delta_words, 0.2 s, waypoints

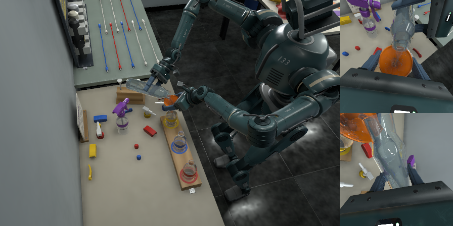R -58 884 847, -52 52 -67, -39 -85 -36, 55. L 48 899 795, -63 68 37, 51 0 86, 79. Base. Camera 1087, 3 78 63, 100 -4 0

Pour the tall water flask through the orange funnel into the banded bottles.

R up 2 tipleft 1 close 7 L right 1 up 1 close 5 B501500500
